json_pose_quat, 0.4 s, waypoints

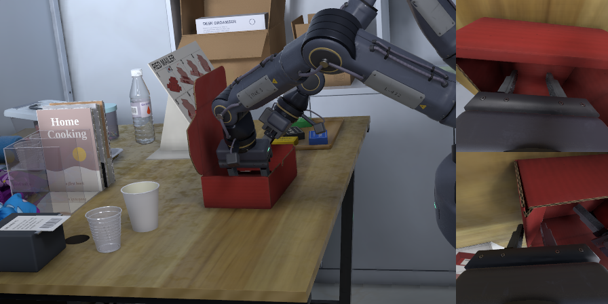R 590 -97 803, 61 14 -78, -4 99 15, 35. L 572 33 767, -3 -35 -94, 100 -7 0, 60. Base. Camera 160 1603 1296, 27 -93 -26, -96 -25 -10
{"right": {"position": [0.590, -0.097, 0.803], "rotation": [0.323, 0.006, 0.943, 0.077], "gripper": 0.035}, "left": {"position": [0.572, 0.033, 0.767], "rotation": [0.122, 0.721, 0.670, -0.130], "gripper": 0.060}, "base": [0.000, 0.000, 0.000]}

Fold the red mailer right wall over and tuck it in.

{"right": {"position": [0.592, -0.107, 0.789], "rotation": [0.323, 0.038, 0.945, -0.014], "gripper": 0.029}, "left": {"position": [0.571, 0.034, 0.760], "rotation": [0.119, 0.720, 0.671, -0.129]}}
